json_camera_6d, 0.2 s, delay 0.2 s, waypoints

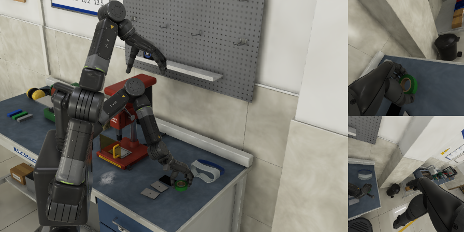R -99 -160 1308, -2 89 45, 99 -4 11, 96, tips 15 -12 123, 21 106 124, 4 106 125, -13 107 122, -28 104 102. L 34 322 1768, 0 89 46, -98 10 -19, 54, tips 15 -12 124, 21 -81 125, 4 -82 125, -13 -76 122, -27 -77 109. Camera 1152, 2 -89 -45
{"right": {"position": [-0.099, -0.160, 1.308], "rotation": [-0.118, -0.447, 0.887, 0.993, -0.037, 0.114], "gripper": 0.096, "thumb": [0.015, -0.012, 0.123], "index": [0.021, 0.106, 0.124], "middle": [0.004, 0.106, 0.125], "ring": [-0.013, 0.107, 0.122], "little": [-0.028, 0.104, 0.102]}, "left": {"position": [0.034, 0.322, 1.768], "rotation": [0.217, 0.452, -0.865, -0.976, 0.105, -0.190], "gripper": 0.054, "thumb": [0.015, -0.012, 0.124], "index": [0.021, -0.081, 0.125], "middle": [0.004, -0.082, 0.125], "ring": [-0.013, -0.076, 0.122], "little": [-0.027, -0.077, 0.109]}}

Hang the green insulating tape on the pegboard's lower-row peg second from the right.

{"right": {"position": [-0.099, -0.160, 1.307], "rotation": [-0.118, -0.447, 0.887, 0.993, -0.037, 0.113], "gripper": 0.096, "thumb": [0.015, -0.012, 0.123], "index": [0.021, 0.106, 0.124], "middle": [0.004, 0.106, 0.125], "ring": [-0.013, 0.107, 0.122], "little": [-0.028, 0.104, 0.102]}, "left": {"position": [0.026, 0.210, 1.767], "rotation": [0.361, 0.480, -0.800, -0.923, 0.307, -0.232], "gripper": 0.040, "thumb": [0.016, -0.029, 0.122], "index": [0.021, -0.071, 0.124], "middle": [0.004, -0.074, 0.124], "ring": [-0.012, -0.074, 0.122], "little": [-0.027, -0.077, 0.109]}}
